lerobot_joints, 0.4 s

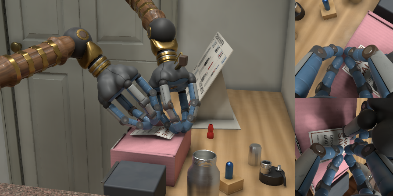R joints 44 40 -99 110 -2 -81 112, 712 -49 121, 71 -2 -70, 47 -73 50, 10, tips 0 -15 179, 15 1 179, 0 15 179, -15 0 178. L joints 30 73 -109 82 76 -34 134, 790 -30 103, 30 -50 -81, -31 -85 42, 11, tips 0 15 179, 15 0 179, 0 -15 179, -15 0 179. Torso joints 455. Base. Camera 934 -1014 494, -22 93 -30, 97 23 0
{"right_j1.pos": 44.0, "right_j2.pos": 39.7, "right_j3.pos": -98.7, "right_j4.pos": 109.6, "right_j5.pos": -1.8, "right_j6.pos": -80.8, "right_j7.pos": 112.0, "right_grip.pos": 5, "right_thumb_x.pos": 0.0, "right_thumb_y.pos": -14.7, "right_thumb_z.pos": 178.9, "right_index_x.pos": 15.1, "right_index_y.pos": 0.5, "right_index_z.pos": 179.1, "right_middle_x.pos": 0.4, "right_middle_y.pos": 14.6, "right_middle_z.pos": 178.6, "right_ring_x.pos": -14.6, "right_ring_y.pos": -0.1, "right_ring_z.pos": 178.4, "left_j1.pos": 29.9, "left_j2.pos": 72.9, "left_j3.pos": -108.8, "left_j4.pos": 82.5, "left_j5.pos": 75.6, "left_j6.pos": -34.0, "left_j7.pos": 133.5, "left_grip.pos": 5, "left_thumb_x.pos": 0.0, "left_thumb_y.pos": 14.9, "left_thumb_z.pos": 178.8, "left_index_x.pos": 15.4, "left_index_y.pos": 0.2, "left_index_z.pos": 179.3, "left_middle_x.pos": -0.2, "left_middle_y.pos": -15.4, "left_middle_z.pos": 178.7, "left_ring_x.pos": -15.3, "left_ring_y.pos": -0.2, "left_ring_z.pos": 179.0, "t1.pos": 454.6, "forward.pos": 0.0, "left.pos": 0.0, "turn_left.pos": 0.0}

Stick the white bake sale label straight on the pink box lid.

{"right_j1.pos": 43.9, "right_j2.pos": 39.7, "right_j3.pos": -98.6, "right_j4.pos": 109.6, "right_j5.pos": -1.7, "right_j6.pos": -80.9, "right_j7.pos": 112.0, "right_grip.pos": 5, "right_thumb_x.pos": 0.0, "right_thumb_y.pos": -14.9, "right_thumb_z.pos": 178.3, "right_index_x.pos": 15.2, "right_index_y.pos": 0.7, "right_index_z.pos": 179.1, "right_middle_x.pos": 0.4, "right_middle_y.pos": 15.0, "right_middle_z.pos": 178.8, "right_ring_x.pos": -15.0, "right_ring_y.pos": -0.1, "right_ring_z.pos": 178.6, "left_j1.pos": 29.7, "left_j2.pos": 72.6, "left_j3.pos": -109.0, "left_j4.pos": 82.0, "left_j5.pos": 75.4, "left_j6.pos": -34.1, "left_j7.pos": 133.6, "left_grip.pos": 13, "left_thumb_x.pos": 0.0, "left_thumb_y.pos": 14.7, "left_thumb_z.pos": 178.7, "left_index_x.pos": 15.2, "left_index_y.pos": 0.1, "left_index_z.pos": 179.2, "left_middle_x.pos": -3.1, "left_middle_y.pos": -29.4, "left_middle_z.pos": 185.7, "left_ring_x.pos": -24.3, "left_ring_y.pos": -3.3, "left_ring_z.pos": 183.0, "t1.pos": 454.2, "forward.pos": 0.0, "left.pos": 0.0, "turn_left.pos": 0.0}
